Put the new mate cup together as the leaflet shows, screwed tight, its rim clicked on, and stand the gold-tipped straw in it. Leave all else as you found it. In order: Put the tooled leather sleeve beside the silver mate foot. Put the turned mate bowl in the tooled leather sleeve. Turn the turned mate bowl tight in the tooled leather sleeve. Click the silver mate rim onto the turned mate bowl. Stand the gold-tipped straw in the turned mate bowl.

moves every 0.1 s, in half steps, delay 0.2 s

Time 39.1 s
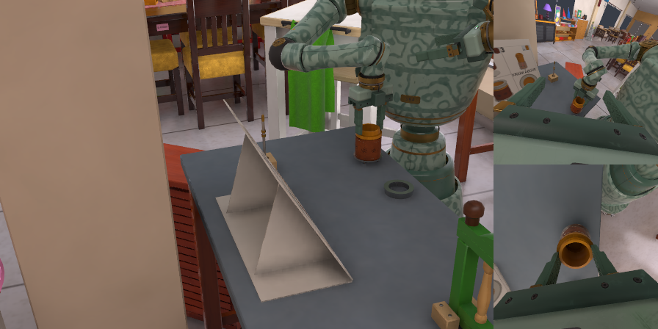C528 R576671613500600499592500539057e522628660 L599602573424531557558496581110e690626577

hold
R499498502500494500500
R501500502500456500500
R501502504500410500500
R499498502499388498500
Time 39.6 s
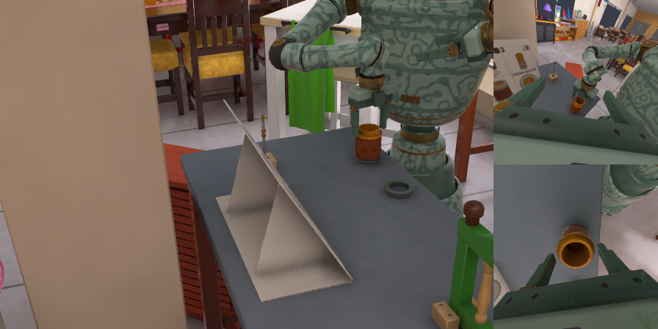C528 R576671613500600500591500541080e522628660 L599603573424531557558496581110e690626577

R499496502501384498500
R499496502501384498500
R500498500499384498500
R500498500499384498500
R499498502500384500500
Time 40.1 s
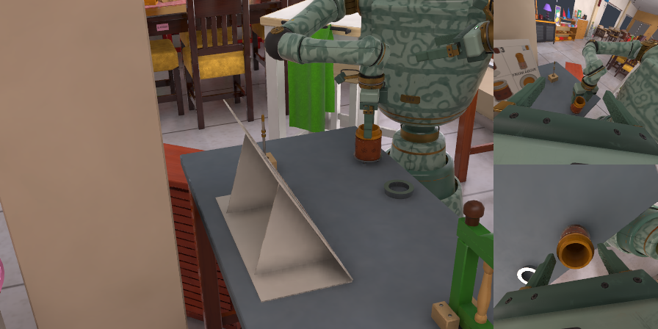C528 R576671614500600500516500599080e519618659 L599603573424531557558496581110e690626577

R499498502500382500500
R500498500499382498500
R500498500499384498500
R499498502501384498500
R500498500501384498500
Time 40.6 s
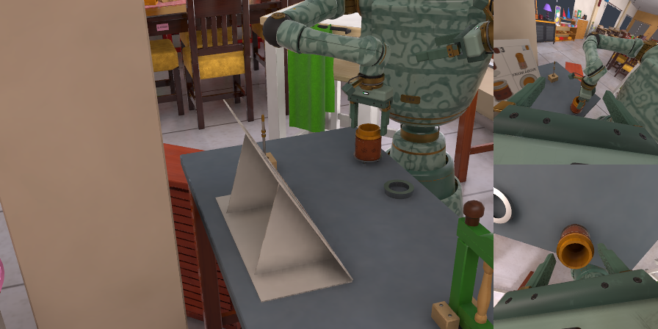C528 R576671613500600500418500557080e518608657 L599603573424531557558496581110e690626577

R500498500499384498500
R499500502499384498500
R499500502500384500500
R500498500500384500500
R501498498499382498500
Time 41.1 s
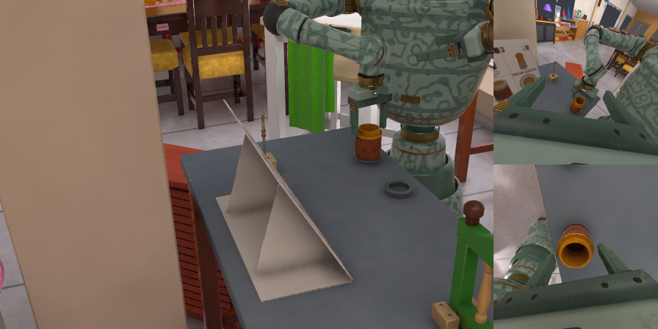C528 R576671614500600501412500452080e519599655 L599603573424531557558496581110e690626577

R500498500499384498500
R499498502501384498500
R502498501501384498500
R502500501501388498464
R499500502500428500500
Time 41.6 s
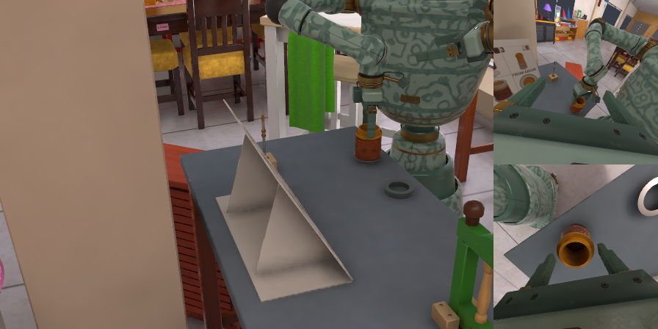C528 R576671614499600500505500400080e521591653 L599603573424531557558496581110e690626577

R500498500500474500500
hold
R500498500500506500500
R499502502500546500500
R499506502499590502500
